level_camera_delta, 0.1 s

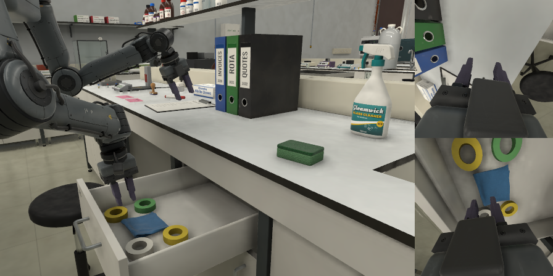R -243 397 764, 11 99 8, 84 -13 53, 29. L -90 143 1115, 33 92 21, -78 39 -49, 49. Base. Camera 505, 0 28 96, 100 2 0

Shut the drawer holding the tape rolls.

R492451488499500501498 L500500500500500500500 B500500500
